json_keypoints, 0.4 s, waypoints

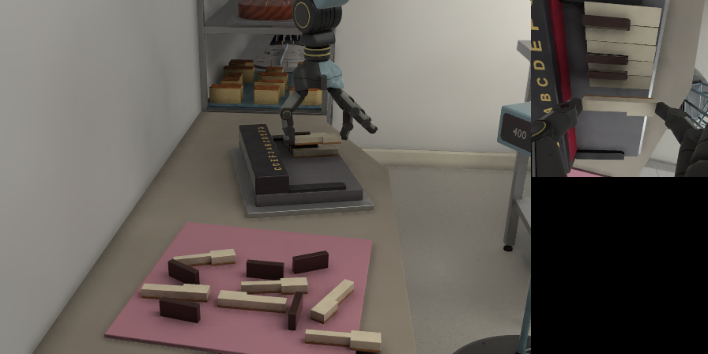R 433 -420 107, -3 0 -100, -97 25 3, 106, tips 0 -66 176, 30 126 155, 0 63 179, -30 123 158. Base. Camera 1117 880 610, -36 -85 -39, -92 39 0
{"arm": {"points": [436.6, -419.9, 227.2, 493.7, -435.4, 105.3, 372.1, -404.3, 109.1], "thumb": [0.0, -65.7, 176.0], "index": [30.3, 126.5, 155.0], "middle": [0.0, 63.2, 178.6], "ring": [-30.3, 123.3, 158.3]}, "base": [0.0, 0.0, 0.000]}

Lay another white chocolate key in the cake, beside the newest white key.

{"arm": {"points": [437.9, -423.9, 210.1, 488.1, -436.6, 88.5, 380.9, -409.2, 91.7], "thumb": [0.0, -61.2, 176.2], "index": [30.3, 126.6, 154.9], "middle": [0.0, 56.7, 178.9], "ring": [-30.3, 125.4, 156.2]}}
